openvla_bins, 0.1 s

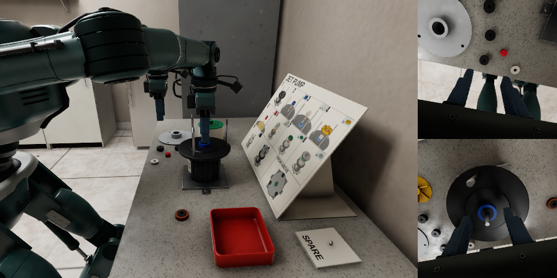R -12 -14 700, 0 91 41, 8 40 -91, 50. L -161 -82 854, 0 92 40, 8 40 -91, 44. Base. Camera 404, 0 -92 -40

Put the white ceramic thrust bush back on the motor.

128 116 122 128 128 128 116 125 141 115 128 128 128 102 128 128 128
